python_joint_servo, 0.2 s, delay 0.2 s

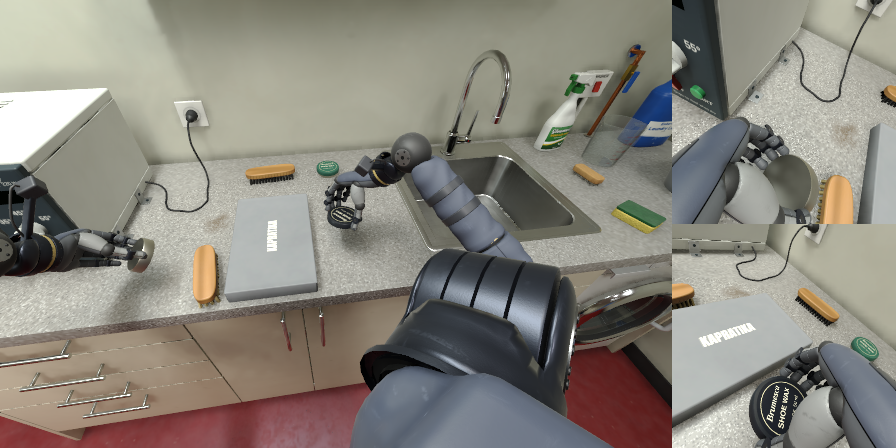R joints -22 47 46 116 69 -80 12, 393 -480 109, 7 30 -95, 98 -21 1, 72, tips 15 1 125, 21 87 125, 4 90 125, -13 85 122, -28 85 109. L joints 75 4 -74 53 82 -51 58, 662 -132 119, -30 -67 -68, -94 9 32, 63, tips 16 -7 125, 21 -83 126, 4 -86 125, -13 -82 121, -28 -82 109. Torso joints 761. Camera 100 -66 566, 43 -58 -69, -80 -60 0
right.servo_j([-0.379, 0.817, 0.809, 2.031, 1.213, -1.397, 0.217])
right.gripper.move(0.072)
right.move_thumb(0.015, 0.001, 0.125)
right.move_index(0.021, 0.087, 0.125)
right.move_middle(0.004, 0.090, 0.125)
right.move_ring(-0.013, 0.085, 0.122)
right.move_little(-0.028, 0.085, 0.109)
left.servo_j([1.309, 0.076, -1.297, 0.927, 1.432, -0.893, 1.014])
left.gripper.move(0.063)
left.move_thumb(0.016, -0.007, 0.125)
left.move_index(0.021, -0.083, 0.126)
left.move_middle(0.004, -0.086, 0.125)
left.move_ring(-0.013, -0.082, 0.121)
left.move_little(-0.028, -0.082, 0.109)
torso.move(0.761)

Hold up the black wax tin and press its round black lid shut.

right.servo_j([-0.197, 0.937, 0.613, 1.907, 1.309, -1.361, 0.262])
right.gripper.move(0.057)
right.move_thumb(0.015, 0.024, 0.124)
right.move_index(0.021, 0.077, 0.125)
right.move_middle(0.004, 0.081, 0.124)
right.move_ring(-0.013, 0.082, 0.122)
left.servo_j([1.216, 0.131, -1.167, 0.975, 1.558, -0.853, 1.068])
left.gripper.move(0.048)
left.move_thumb(0.017, -0.028, 0.123)
left.move_index(0.020, -0.071, 0.125)
left.move_middle(0.004, -0.078, 0.125)
left.move_ring(-0.012, -0.079, 0.121)
